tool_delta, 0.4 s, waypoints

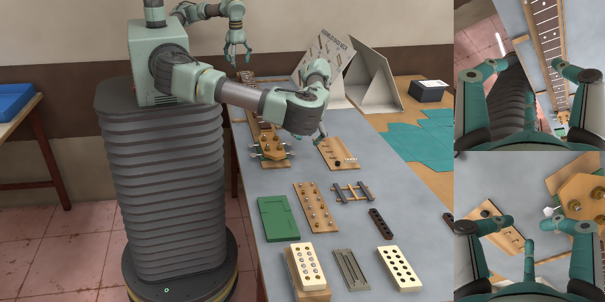R 265 619 1019, 0 100 1, -55 -1 83, 44, tips 0 -37 139, 23 13 133, -23 13 133. L 32 521 1558, 1 100 0, 96 -1 27, 81, tips 0 49 147, 42 -24 146, -42 -25 147. Base. Camera 709, -1 55 84, 100 2 0

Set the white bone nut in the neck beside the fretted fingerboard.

R471473505500500517478t500514494i491495500m509495500 L500500500500500500501t500500500i500500500m500500500 B500500500
